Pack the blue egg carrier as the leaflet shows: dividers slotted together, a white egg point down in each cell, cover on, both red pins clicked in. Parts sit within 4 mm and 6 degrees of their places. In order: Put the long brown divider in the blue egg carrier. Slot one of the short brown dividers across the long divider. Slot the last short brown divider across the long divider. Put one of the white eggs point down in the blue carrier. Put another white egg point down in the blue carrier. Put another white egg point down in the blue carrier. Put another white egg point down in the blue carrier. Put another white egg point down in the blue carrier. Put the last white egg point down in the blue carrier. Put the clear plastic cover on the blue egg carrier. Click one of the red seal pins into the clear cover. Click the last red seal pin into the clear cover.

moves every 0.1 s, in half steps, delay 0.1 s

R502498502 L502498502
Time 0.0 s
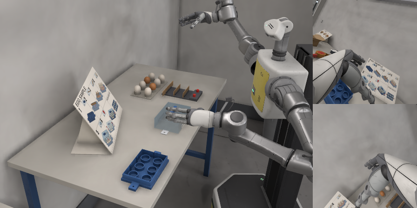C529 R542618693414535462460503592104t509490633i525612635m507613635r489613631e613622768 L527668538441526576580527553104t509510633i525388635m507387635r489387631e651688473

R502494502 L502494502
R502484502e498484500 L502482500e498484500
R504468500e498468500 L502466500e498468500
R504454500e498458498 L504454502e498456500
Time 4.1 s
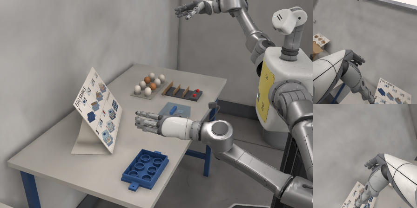C529 R531591633411535470469503595104t509490633i525612635m507613635r489613631e609595700 L501640480449527582585527545104t509510633i525388635m507387635r489387631e618660402

hold
hold
hold
hold
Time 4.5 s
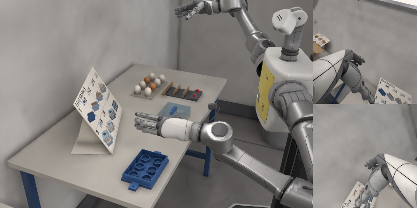C529 R531591632411535471469503595104t509490633i525612635m507613635r489613631e609595700 L500640479449526582585527545104t509510633i525388635m507387635r489387631e618660402

Rr500493501
Rr499465497
Ri501500500r500436471
Rr501444448
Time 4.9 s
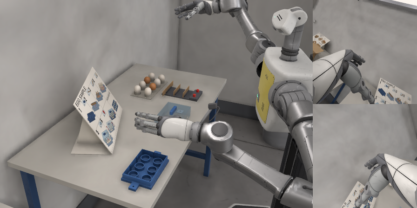C529 R531591632411535471469503595104t509490633i525612635m507613635r487588631e609595700 L500640479449526582585527545104t509510633i525388635m507387635r489387631e618660402

Rr503471447
hold
hold
Rr500500497
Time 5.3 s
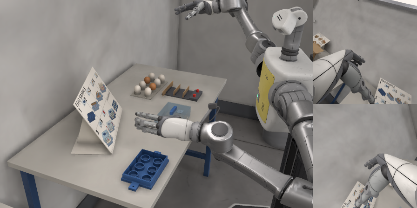C529 R531591632411535471469503595104t509490633i526612635m507613635r489543573e609595700 L500640479449526582585527545104t509510633i525388635m507387635r489387631e618660402

Rt501505501i500496501m500497500 L503492494
Rt501508501i500493501m500493500 L506482479
Rt502510500i500491500m500491500 L514476457500498500500
Rt502510500i500490499m500490500 L522478430500494500500
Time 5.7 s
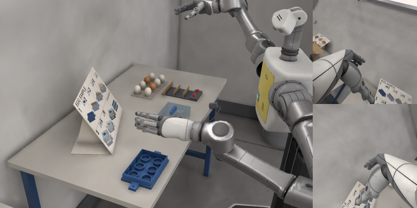C529 R531591632411535470469503595094t510497634i526606636m506608635r489543572e609595700 L501638476449527582585527545104t509510633i525388635m507387635r489387631e619658402

Rt502510500i500490499m500490500 L529484413500490500500
Rt502510500i500490500m500489500 L534490405500486502500
Rt502510500i500490500m500489500 L538494402500482502500
Rt502510500i500490500m500489500 L542496402500480500500
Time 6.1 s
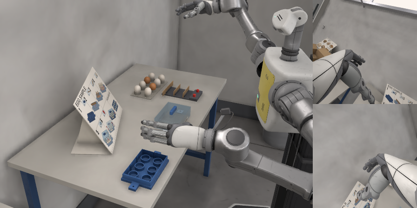C529 R531591632411535470469503595068t512509634i526593635m506594635r489543572e609595700 L507635457442526577581527552104t509510633i525388635m507387635r489387631e634652401

Rt502510500i500490500m500489500 L544498406500476500500
Rt502509500i500490500m500489500 L549500410500470500500e574510518
Rt501509500i500489500m500489500 L553504413500468500500
Rt501509500i500489500m500489500 L553506419500466500500
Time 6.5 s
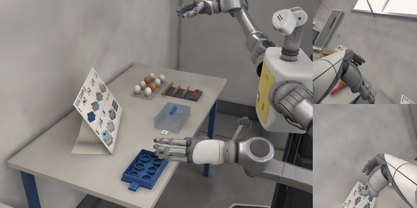C529 R531591632411535470469503595043t514521634i526580635m506580635r489543572e609595700 L516635436429527565570527566104t509510633i525388635m507387635r489387631e651652404

Rt501509500i500489500m500489500 L548510430500468502500
Rt501509500i500495500m500495500 L540514447500472502500
Rt501508500i500495500m500495500 L527516464500480500500
Rt500503500m500497500 L515516483500488500500
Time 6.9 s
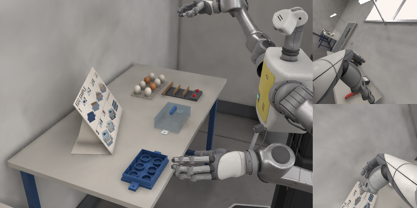C529 R531591632411535471469503595021t516532634i526568635m506569635r489543572e609595700 L524638422416526548554527580104t509510633i525388635m507387635r489387631e662659410

Ri500499500m500499500 L507512493
Rt500506498i499496499m500496498r500500499
Rt500500501i500499500m500499500r501500500
Rt500502500i500499500m500499500r501500500
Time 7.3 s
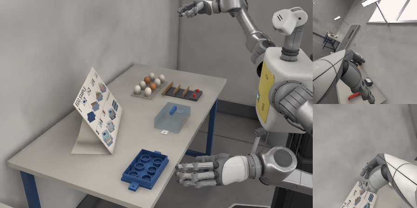C529 R531591632411535471469503595012t516537633i525565635m506565635r489543571e609595700 L525640420415526545551527581104t509510633i525388635m507387635r489387631e664663411

Rt500509497i499495498m500495498r500500498
Rt500499500i500501500m501500500r499500500 L502498502
Rt499497501m500502501
R504498502 L504498502
L504496502
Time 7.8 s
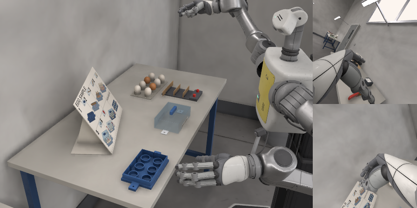C529 R531591632411535471469503595011t516537634i525564635m507564635r489543571e609595700 L525640420415526545551527581104t509510633i525388635m507387635r489387631e664663411

L504496502
hold
hold
R504500502498500500500
R502506498496498496500
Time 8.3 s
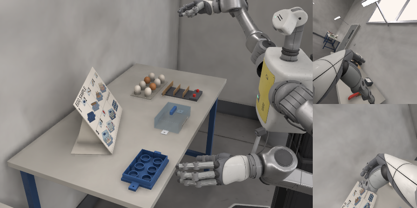C529 R531591632411535470469503595014t516536634i525566635m506566635r489543571e609595700 L526640420415526545551527581104t509510633i525388635m507387635r489387631e664663411

R501520492491494493500
R499534482483492487500e502502502
R500548474472488480500e506504501
R503560464462486473500e506508505
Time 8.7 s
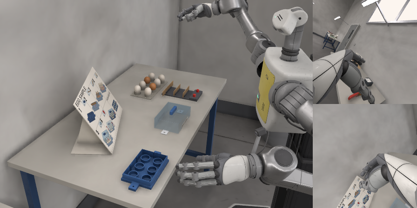C529 R531596629415538463466514593014t516536634i525566635m506566635r489543571e609595700 L526640420415526545551527581104t509510633i525388635m507387635r489387631e664663411

R510568455451486466500e509512507
R516570447441488461500e509512507
R521566440428492456500e513514509
R525556438415498449500e515518511
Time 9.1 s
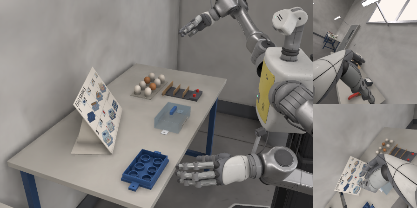C529 R533611617429539441468556576014t516536634i525566635m506566635r489543571e610597701 L526640420415526545551527581104t509510633i525388635m507387635r489387631e664663411

R525540438405508442500e515520513
R517518444394518437500e519520510
R502496454388530433500e521520510
R478476476382544430500e523520510
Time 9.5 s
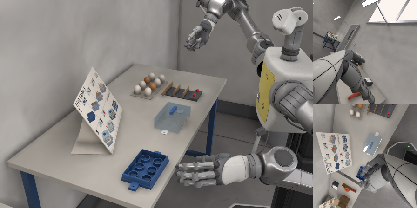C529 R537617603434519427507598518014t516536634i525566635m506566635r489543571e613601703 L526640420415526545551527581104t509510633i525388635m507387635r489387631e664663412

R452466502379556424500e523520510
R423466537379566422500e525520510
R398478575381578422500e525518508
R381502614383586419500e525518508
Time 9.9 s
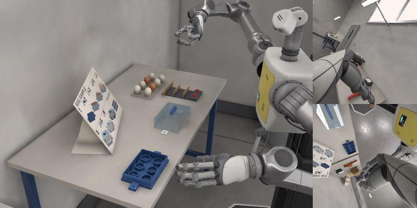C529 R523611607412508453542557430014t516536634i525566635m506566635r489543571e617604705 L526640420415526545551527581104t509510633i525388635m507387635r489387631e664663411

R378534651387594421500e527516508
R389570680395600424500e525516506
R412602700404602428500
R443628705412604431500
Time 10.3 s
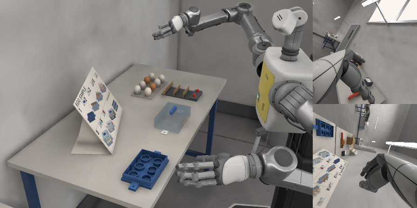C529 R498622642411545499487472405014t516536634i525566635m506566635r489543571e622607706 L526640420415526545551527581104t509510633i525388635m507387635r489387631e664663411

R477646705422604436500
R512656692433600441500
R543654673443594447500
R563644651452588452500
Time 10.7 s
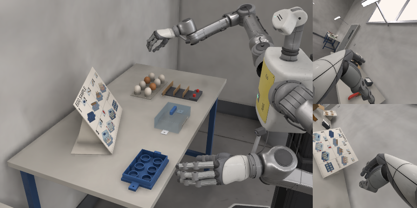C529 R497656684449585514417456465014t516536634i525566635m506566635r489543571e626609707 L526640420415526545551527581104t509510633i525388635m507387635r489387631e665663411

R575628624462578457500
R578608598471566464500
R572584572480554472500
R558562551486540477500
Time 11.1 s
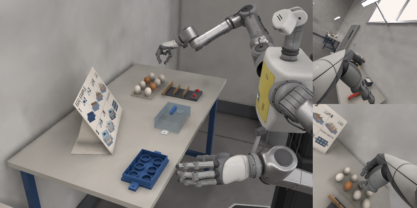C529 R513682708482598507404481523014t516536634i525566635m506566635r489543571e630610707 L526640420415526545551527581104t509510633i525388635m507387635r489387631e664663411

R541538533491526485500
R521516516497514492500
hold
hold
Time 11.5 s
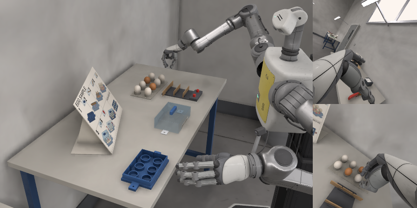C529 R520689714492600503408492539014t516536634i525566635m506566635r489543571e631610707 L526640420415526545551527581104t509510633i525388635m507387635r489387631e664663411

R502498498
hold
R502510500
R502532500
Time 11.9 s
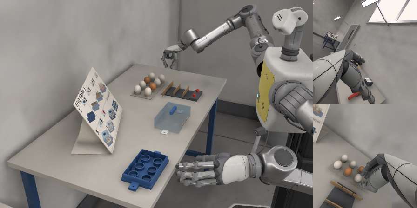C529 R520689714492600503408492539014t516536634i525566635m506566635r489543571e631610707 L526640420415526545551527581104t509510633i525388635m507387635r489387631e664663411

R502560500
R502588500
R502596498
R502586498e466532505
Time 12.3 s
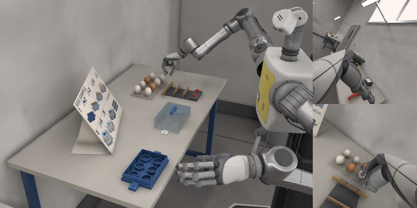C529 R520704714493600504408492539014t516536634i525566635m506566635r489543571e627615708 L526640420415526545551527581104t509510633i525388635m507387635r489387631e664663411

R504564498
R502536500
R504518500
hold
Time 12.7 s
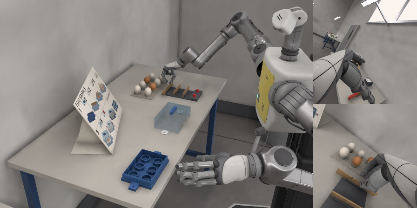C529 R520716714492600504408492539014t516536634i525566635m506566635r489543571e622620709 L526640420415526545551527581104t509510633i525388635m507387635r489387631e664663411

R502500498
hold
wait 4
R500496498
hold
